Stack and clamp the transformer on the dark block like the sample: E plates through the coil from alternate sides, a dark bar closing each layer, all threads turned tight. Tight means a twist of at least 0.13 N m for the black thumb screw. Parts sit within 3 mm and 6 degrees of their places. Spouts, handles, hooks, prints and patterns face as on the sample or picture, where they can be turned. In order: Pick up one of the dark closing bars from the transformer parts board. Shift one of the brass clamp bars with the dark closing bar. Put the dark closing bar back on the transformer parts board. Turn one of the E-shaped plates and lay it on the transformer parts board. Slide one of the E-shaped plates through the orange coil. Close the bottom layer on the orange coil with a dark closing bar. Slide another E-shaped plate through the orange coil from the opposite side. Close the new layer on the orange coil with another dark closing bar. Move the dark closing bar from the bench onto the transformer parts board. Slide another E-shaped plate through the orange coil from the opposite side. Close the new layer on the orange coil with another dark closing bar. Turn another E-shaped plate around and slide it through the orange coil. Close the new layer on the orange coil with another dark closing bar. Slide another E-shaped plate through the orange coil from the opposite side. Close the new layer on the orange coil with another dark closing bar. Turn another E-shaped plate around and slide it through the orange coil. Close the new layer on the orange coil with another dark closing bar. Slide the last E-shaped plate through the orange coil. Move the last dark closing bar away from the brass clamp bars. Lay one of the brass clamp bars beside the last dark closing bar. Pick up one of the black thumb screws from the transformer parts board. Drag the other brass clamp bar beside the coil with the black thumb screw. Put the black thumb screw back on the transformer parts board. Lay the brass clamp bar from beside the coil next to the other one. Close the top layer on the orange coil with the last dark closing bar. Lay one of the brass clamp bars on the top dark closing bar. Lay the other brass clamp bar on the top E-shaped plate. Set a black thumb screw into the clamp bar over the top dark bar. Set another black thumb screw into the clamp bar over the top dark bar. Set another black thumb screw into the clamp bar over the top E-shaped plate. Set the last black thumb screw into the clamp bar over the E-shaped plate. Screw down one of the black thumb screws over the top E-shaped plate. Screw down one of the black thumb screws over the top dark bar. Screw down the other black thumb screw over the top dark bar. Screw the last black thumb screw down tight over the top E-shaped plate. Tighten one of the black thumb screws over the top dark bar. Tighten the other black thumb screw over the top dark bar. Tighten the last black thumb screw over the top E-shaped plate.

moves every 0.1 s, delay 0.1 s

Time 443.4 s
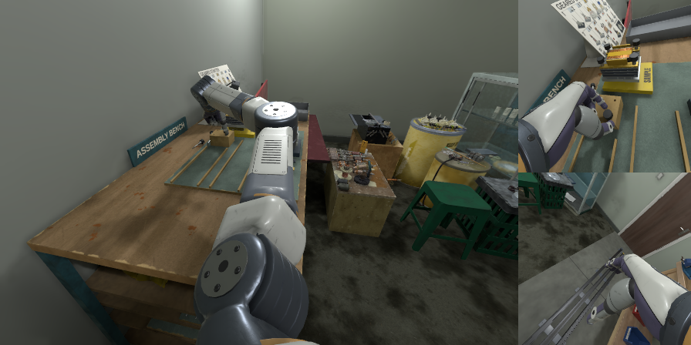C531 R642569246500600500599500512096t515488623i521606624m504606625r487607622l472604602e595546166 L465575462528595516538504408016t515475624i515431625m506456567r490458560l478460553e509541368 E583531

Lm500499504
Lm500500502r500500502l500500502
Lm500500502r500500502
Lm500500502l500500501
L500497500t500495500i500505500m500500502r500499502
